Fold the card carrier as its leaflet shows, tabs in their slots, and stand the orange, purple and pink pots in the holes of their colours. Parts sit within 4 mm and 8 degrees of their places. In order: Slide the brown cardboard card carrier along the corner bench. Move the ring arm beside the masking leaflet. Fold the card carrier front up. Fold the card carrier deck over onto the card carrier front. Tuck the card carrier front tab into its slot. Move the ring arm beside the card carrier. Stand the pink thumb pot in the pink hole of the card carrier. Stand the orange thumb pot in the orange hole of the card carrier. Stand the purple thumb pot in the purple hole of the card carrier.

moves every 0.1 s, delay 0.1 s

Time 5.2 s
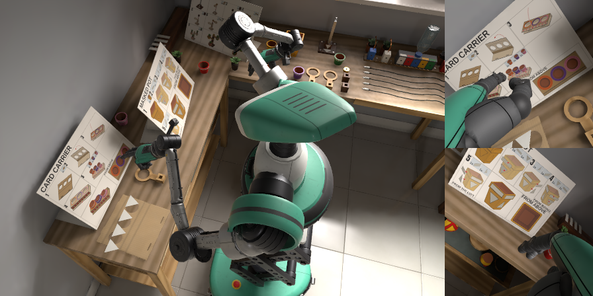C557 R543783531500600500402500522096t515488623i523606624m506606625r490541567l478539560e511692489 L432790420500600500598500479046t552413576i526359600m504347602r490461558l486470572e475774338

hold
Ll501499496
Ll501499496
Ll501499496
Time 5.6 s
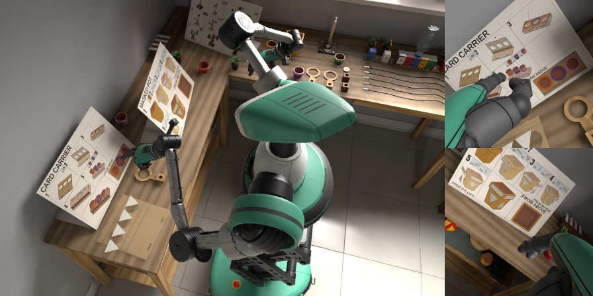C557 R543783531500600500402500522096t515488623i523606624m506606625r490541567l478539560e511692489 L432790420500600500598500479045t552413576i526359600m504347602r490461558l486470569e475774338

R499498501501500499500t500505501i500491501m500494500 L499502495500502500500l500499496
R497495504504499496500t500511501i500486501m500489500 L498505486500505500500l500499496e497499480
R494492506508498492500t500511501i501487500m500488500 L497509475500510500500l500499496e498500465
R491488508511497489500t500513500i501489500m500488500 L495513463500514500500l500498496
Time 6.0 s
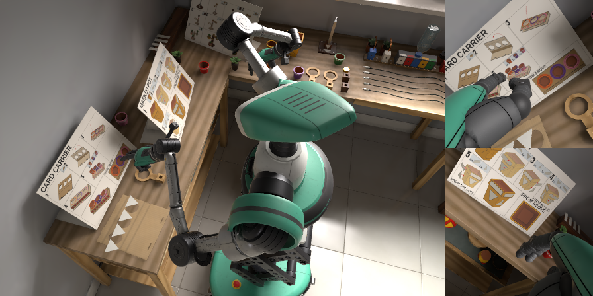C557 R542781533505600506402504520081t515498624i523592625m506596625r490541567l478539560e508691486 L431792414500600499596500471045t552413576i526359600m504347602r490461558l485470567e475774330

R489486510512497487500t500511500i500495500m500489500 L494516456500517499500
R489486512513497487500t500505500i500495500m500495500 L494517453499518499500l500498496
R489486513514497486500i500499500m500499500 L494517453499518499500
R489486513514496486500t500508500i500495500m500497500r500500498l501500499 L494517453500518499500l500498496
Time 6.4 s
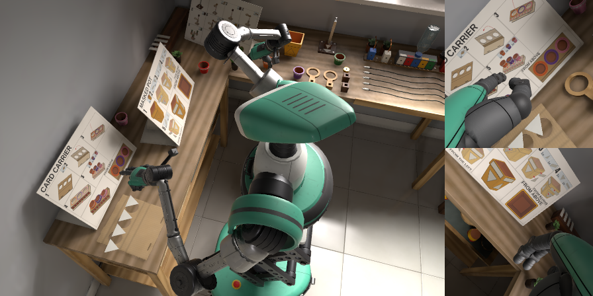C557 R538776538523594525403519518065t515506624i524585625m506587625r490541567l478539560e497692473 L429799395501600498585498448045t552413576i526359600m504347602r490461558l484468564e480774307

R489487513513496486500t500502500i500499500m500498500r500500499 L494517453500518499500l500498496
R490487513513497486500t500506500i500497500m500496500 L494517453499519500500l499498496
R489487513514497486500t500498500i500501500m500499500 L494518453499519500500
R489487512514496486500e488504472 L494518453500518499500l499498496
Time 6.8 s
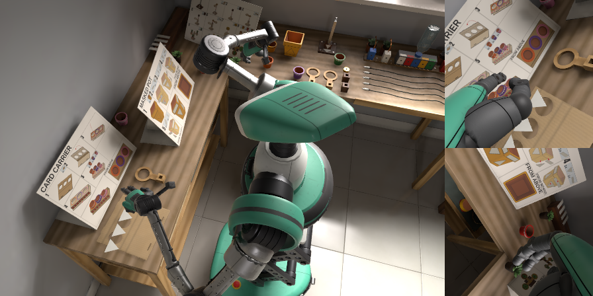C557 R534770544539581544408534518057t515511624i524583625m506584625r490541566l479539559e489697461 L427806375500600497568497426045t552413576i526359600m504347602r490461558l482467561e487767287

R490487513514496486500i500502500 L494518453500518499500
R490487513514496487500t500499500 L494517452499518499500l499498497
R490488513513497486500 L494518453499518499500l499498497
R489488513513497486500 L493518453499519499500l499498497
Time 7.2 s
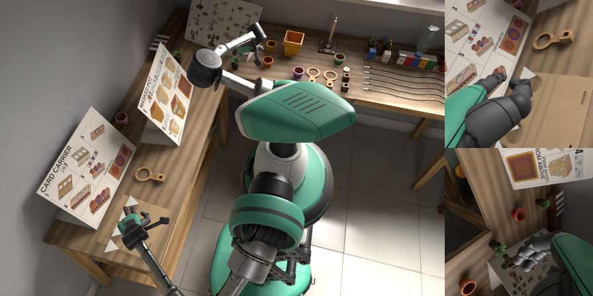C557 R531764550550562560415548522060t515509624i524584625m506584625r490541566l479539559e484701450 L425813355501600496546496411045t552413576i526359600m504347602r490462558l481465557e493758276

R489488513514496486500 L493521455499519499500l499498497
R489488513514496486500 L491524458500518500500l499498498
R490488514514496486500 L490529463500516500500
R490488514514496486500 L489532470499514500500
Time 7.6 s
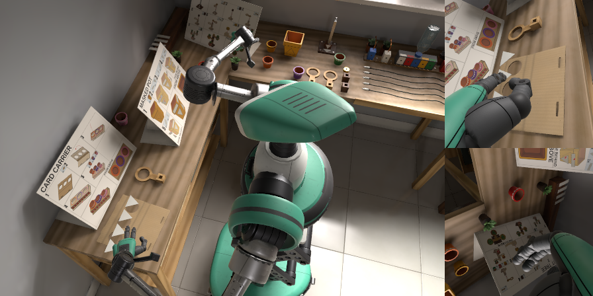C557 R526758557557537573424559528060t515509624i524584625m506584625r490541566l479539559e481712443 L422824337500600496522496403045t552413576i526359600m504347602r490462558l479462555e495758275

R491488514514497486500 L488534477499512499500
R491489514513497486500 L487536482499511500500
R490489514513496486500 L489532486499509500500
R491489514514496486500 L492524489499507500500
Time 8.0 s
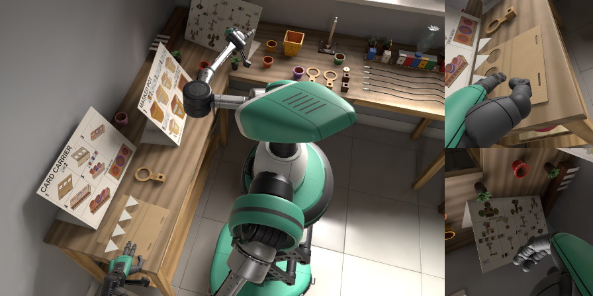C557 R522753563558511581435567537060t515509624i524584625m506584625r490541566l479539559e480724439 L417838329501600496506496400045t552413576i526359600m504347602r490462559l479462555e490764283

R491488514514496486500 L495514493499504500500
R491488514514496486500e505544498 L498506497
R491488514514496486500e510554501
R492489514514497486500e515559503
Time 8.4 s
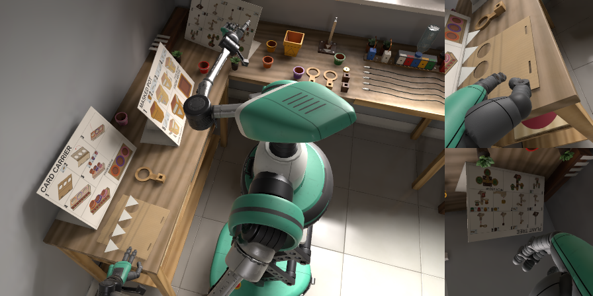C557 R518746570552479583448570549060t515509624i524584625m506584625r490541566l479539559e482741438 L415842327500600495503495400045t552413576i526359600m504347602r490462559l479462555e488766286

R491489514514496486500e521559508
R491489515514496486500e526556511
R492489515513496486500e529551514
R493490514513496487500e530544516
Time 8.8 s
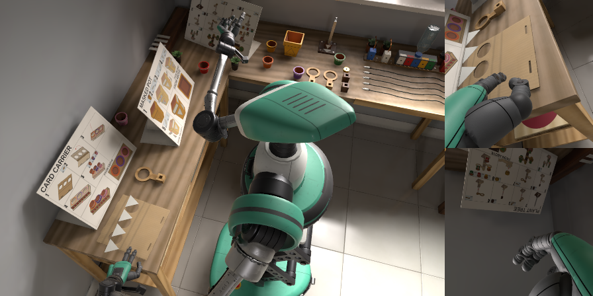C557 R514740576541454579459568561060t515509624i524584625m506584625r490541566l479539559e491763443 L415842327500600495503495400045t552413576i526359600m504347602r490462559l479462555e488766285

R494492511511497489500e527535514
R495494508508498492500e522524511
R497495505505498495500e515514508 L500500500
Re507507504
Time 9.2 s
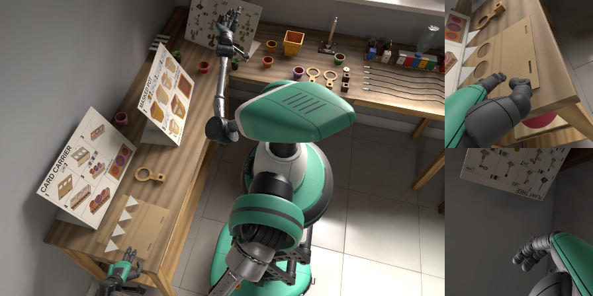C557 R512738579534443575464565566060t515509624i524584625m506584625r490541566l479539559e500774448 L415842327500600495503495400045t552413576i526359600m504347602r490462559l479462555e488766285

R500500500
hold
hold
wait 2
R500498501501500498500
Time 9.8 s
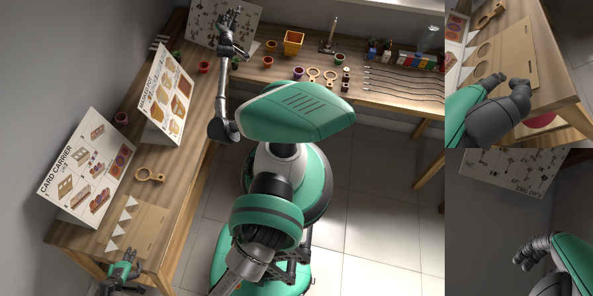C557 R512738579533443575463565566060t515509624i524584625m506584625r490541566l479539559e500774448 L415842327500600495503495400045t552413576i526359600m504347602r490462559l479462555e488766285

R500493502503501495500
R500486503505501492500e501500505
R499479504508502488500e502499508
R498473505511503483500e505501512
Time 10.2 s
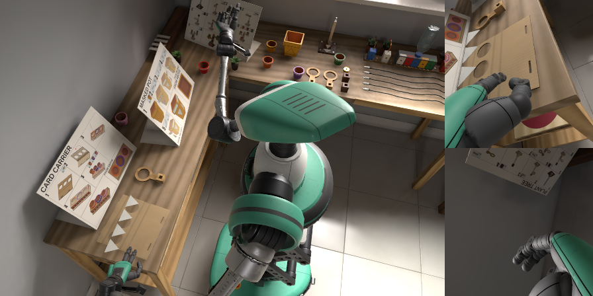C557 R512730580526431568474563573060t515509624i524584625m506584625r490541566l479539559e501775450 L415842327500600495503495400045t552413576i526359600m504347602r490462559l479462555e488766285

R497468504514505478500e507502515
R496463503517506475500e508503518
R494458500519509472500
R492456497521512469500
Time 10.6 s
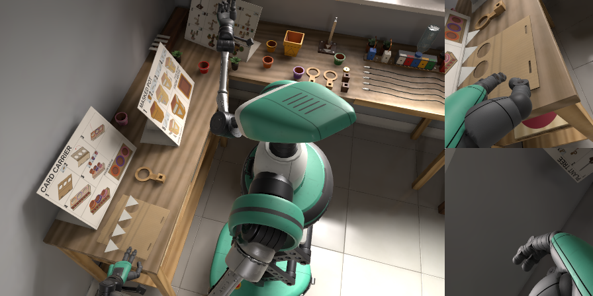C557 R509716580506413549500549587060t515509624i524585625m506584625r490541566l479539559e503775458 L416842327500600495503495400045t552413576i526359600m504347602r490462559l479462555e488766285

R489454493524515466500e515502525
R487455488527518464500e519503528
R485458483530523462500e523503530
R480462477536527456500e534505534
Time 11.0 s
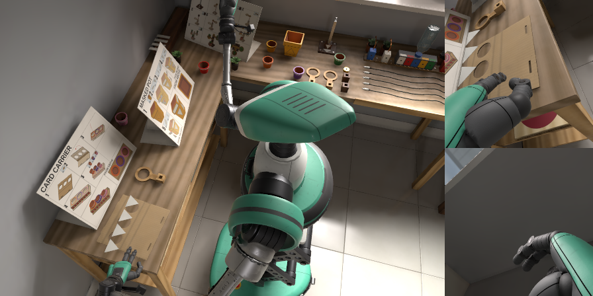C557 R502696575467407517539503592060t515509624i524585625m506584625r490541566l479539559e510775469 L415842327500600495503495400045t552413576i526359600m504347602r490462559l479462555e488766285

R474474473537526451500e550509535
R469492472533519452500e560512531
R465507474526511454500e563510525
R461519475523507455500e563504523
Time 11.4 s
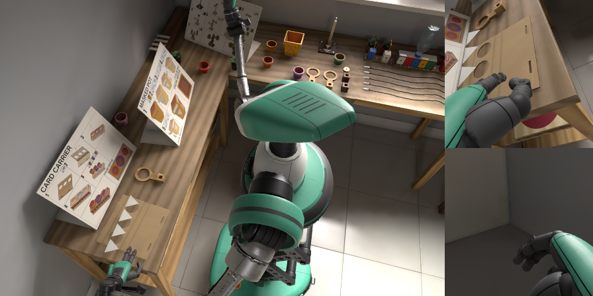C557 R488692563416446495539434564060t515509624i524585625m506584625r490541566l479539559e532779482 L416842327500600495503495400045t552413576i526359600m504347602r490462559l479462555e488766286

R458528475522505456500e561496521
R459537472521502459500e557491518
R463541467518498464500e552488513
R471540458514492473500e546489508
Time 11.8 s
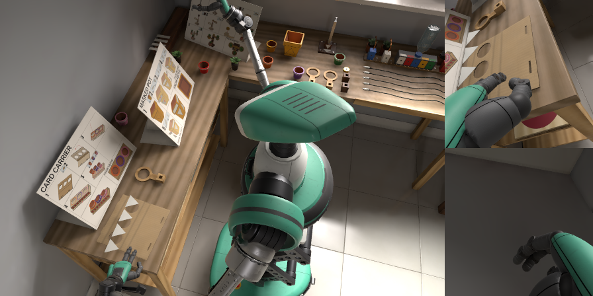C557 R471707550401503490493407537060t515509624i524585625m506584625r490541566l479539559e555777490 L415842327500600495503495400045t552413576i526359600m504347602r490462559l479462555e488766285

R478536449509487482500e541491502
R484532444504484488500e537493498
R489529443500484491500e533493497
R494528446498484493500e530492497
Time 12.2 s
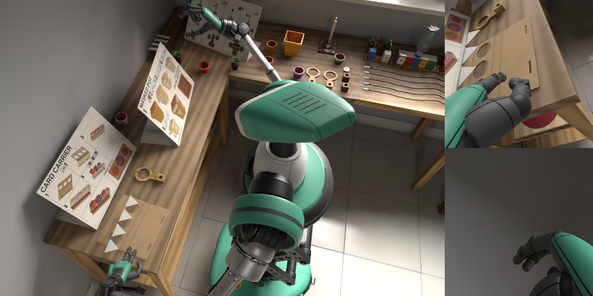C557 R464722527407525472468408525060t515509624i524585625m506584625r490541566l479539559e571773490 L415842327500600495503495400045t552413576i526359600m504347602r490462559l479462555e488766286

R497526450497485494500e527491497
R499522455496487495500e523491497
R500520461495488495500e519491498
R501517468495490496500e515492499
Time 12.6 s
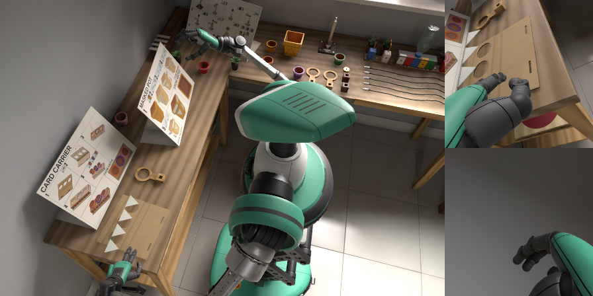C557 R463732507416530454457413522060t515509624i524585625m506584625r490541566l479539559e581770489 L416842327500600495503495400045t552413576i526359600m504347602r490462559l479462555e488766285

R502513474496492496500e512493499
R502510481497494497500e509495499
R502506488498496498500e506496500
R501503494e503498500
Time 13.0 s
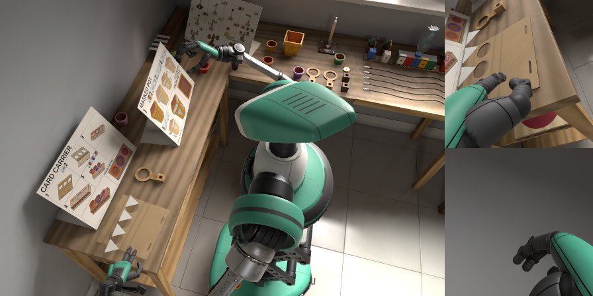C557 R464737498422531446451416522060t515509624i524585625m506584625r490541566l479539559e585768488 L416842327500600495503495400045t552413576i526359600m504347602r490462559l479462555e488766285

Re501499500
R500500500
hold
R500500500
R499502497501499500500
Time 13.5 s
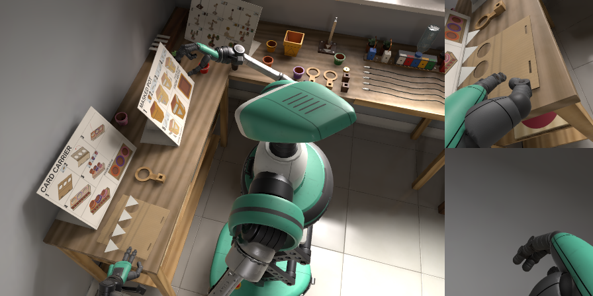C557 R464737498422531445451416522060t515509624i524585625m506584625r490541566l479539559e585767488 L415842327500600495503495400045t552413576i526359600m504347602r490462559l479462555e488766285

R496508493504496498500e494504501
R492516488507494497500e488507501
R488524482511491496500e484507503
R486529477514489494500e484501508
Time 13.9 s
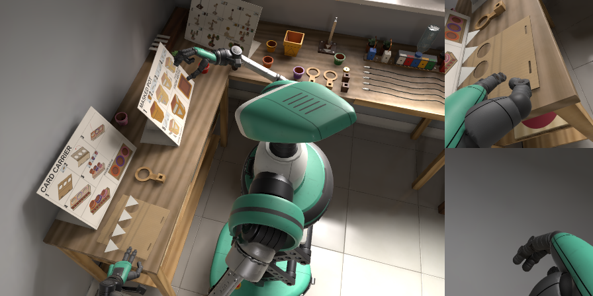C557 R462744493428539442447416509060t515509624i524585625m506584625r490541566l479539559e581770489 L416842327500600495503495400045t552413576i526359600m504347602r490462559l479462555e488766285

R485531475515488494500e486493513
R485531475515488494500
R485532475515488494500
R485532475515489493500
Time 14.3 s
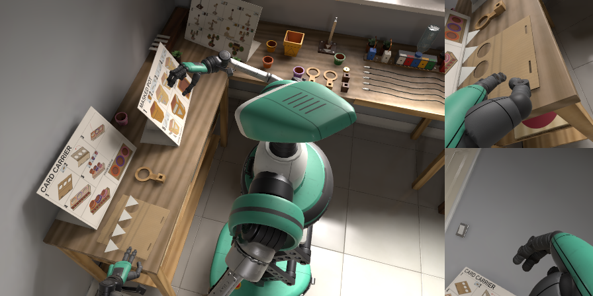C557 R455760481445560442440423478060t515509624i524585625m506584625r490541566l479539559e574766494 L416842327500600495503495400045t552413576i526359600m504347602r490462559l479462555e488766286

R485531475515489494500
R485531475515488494500e478483518
R485532475515488494500
R484532475515489494500
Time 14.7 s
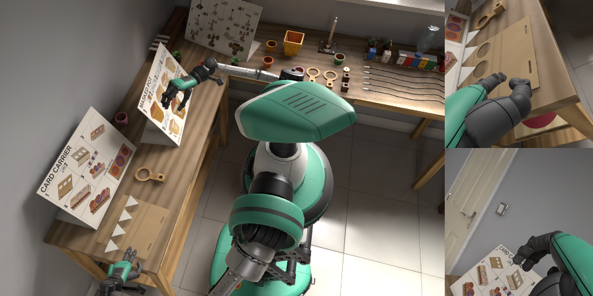C557 R450772471459574447440434455060t515509624i524585625m506584625r490541566l479539559e564760501 L416842327500600495503495400045t552413576i526359600m504347602r490462559l479462555e488766285

R484531475515489494500
R484531474514488494500
R484531473514488494500
R484531473515489494500
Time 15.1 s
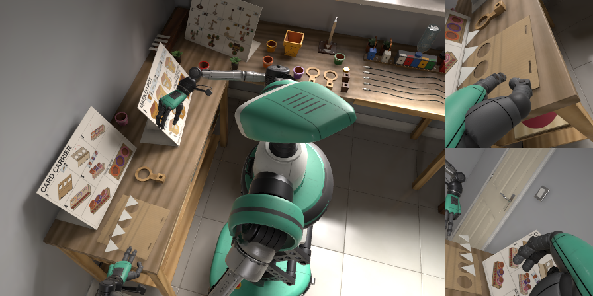C557 R444787460474587458445451432060t515509624i524585625m506584625r490541566l479539559e550761502 L416842327500600495503495400045t552413576i526359600m504347602r490462559l479462555e488766285

R484531473515489494500
R484531473515488495500
R485531473515488495500
R485531473515488495500
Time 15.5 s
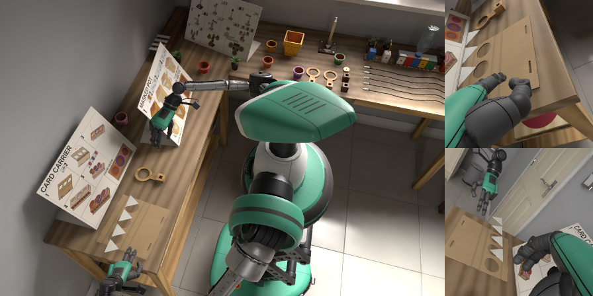C557 R437803448489597477457475413060t515509624i524585625m506584625r490541566l479539559e534765496 L415842327500600495503495400045t552413576i526359600m504347602r490462559l479462555e488766285

R484532473515489494500
R485531475514489495500
R487530477513490496500
R490533482510492497500
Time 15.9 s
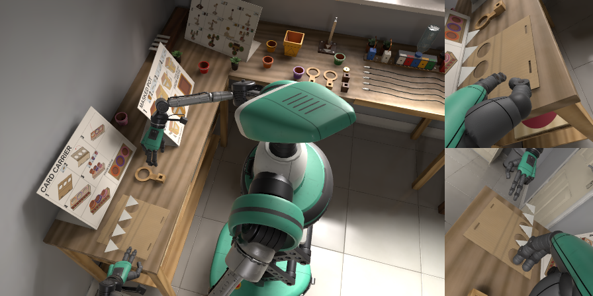C557 R432815439498600494469493405060t515509624i524585625m506584625r490541566l479539559e518767486 L415842327500600495503495400045t552413576i526359600m504347602r490462559l479462555e488766285

R494540489507495498500
R497541495
R499532498
R500520500e498502496
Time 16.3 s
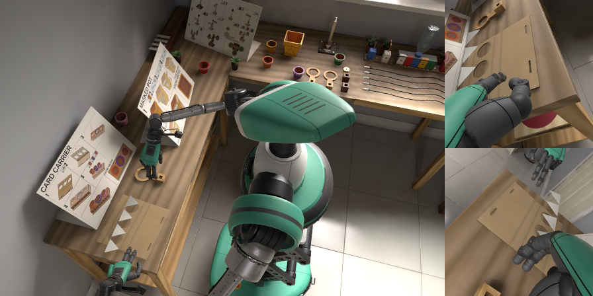C557 R431831436500600500473500404060t515509624i524585625m506584625r490541566l479539559e513771479 L415842327500600495503495400045t552413576i526359600m504347602r490462559l479462555e488766285

R501509500e499499500
R500502500500500500500e500499500
hold
R500499500
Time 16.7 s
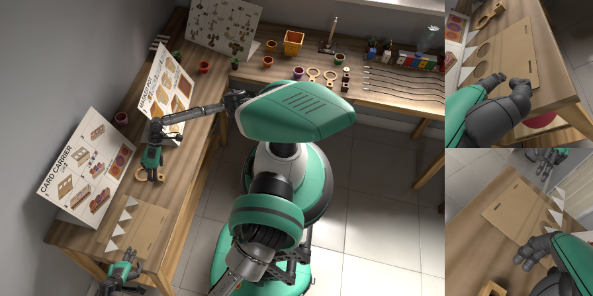C557 R431833436500600500473500404060t515509624i524585625m506584625r490541566l479539559e513770479 L416842327500600495503495400045t552413576i526359600m504347602r490462559l479462555e488766286

R501503501 L498504501
R502513501 L496513503
R503521501500501500500 L494522505
R504526500 L494527505
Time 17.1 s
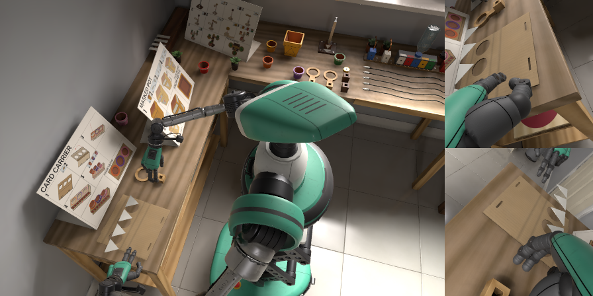C557 R431838436500600500472500404060t515509624i524585625m506584625r490541566l479539559e513772478 L414847328501600495503495400045t552413576i526359600m504347602r490462559l479462555e486768290

R503525500 L496526503
R501521500 L498522500
R501514500 L499515498
R500507500 L500508498m499502502
